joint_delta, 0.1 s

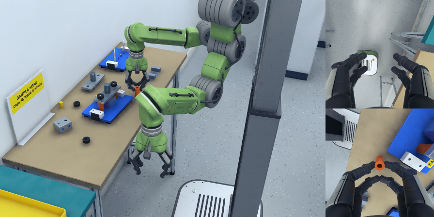R joints -24 -24 68 56 43 -123 47, 431 -45 928, 0 0 -100, 94 34 0, 16, tips 18 -15 147, 18 16 147, -18 5 143, -18 -7 143. L joints 65 -23 52 88 110 159 -132, 224 505 986, 0 0 -100, 100 6 0, 60, tips 18 38 147, 18 -38 147, -18 -38 147, -18 38 147. Torso joints 830. Base. Camera 4 1370 1836, 17 -80 -57, -97 -23 2

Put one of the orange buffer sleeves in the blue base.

R506489536498523462517485t500510496i500484494m500496498r500504498 L500500500500500500500501i500500500m500500500r500500500 B500500500
